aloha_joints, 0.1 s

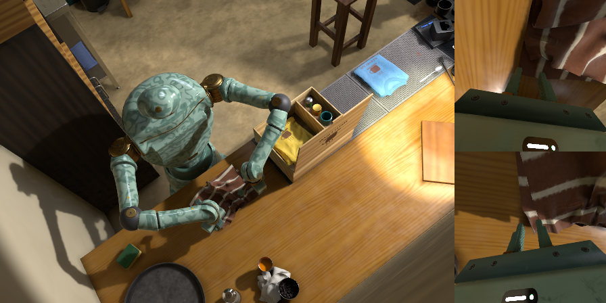R joints 113 26 -111 96 -107 86 -156, 528 -109 34, -1 1 -100, -31 95 1, 25. L joints 115 30 -114 104 -108 84 -44, 503 131 28, 0 0 -100, -100 0 0, 34. Torso joints 218. Base. Camera 1050 -140 1650, -43 15 -89, 59 79 -15
[2.013, 0.531, -1.989, 1.815, -1.892, 1.458, -0.765, 0.31, 1.975, 0.453, -1.932, 1.672, -1.876, 1.506, -2.730, 0.23, 0.218, 0.000, 0.000, 0.000]

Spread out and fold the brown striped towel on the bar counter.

[2.003, 0.531, -1.994, 1.817, -1.902, 1.447, -0.759, 0.31, 1.957, 0.450, -1.937, 1.669, -1.887, 1.490, -2.717, 0.23, 0.218, 0.000, 0.000, 0.000]
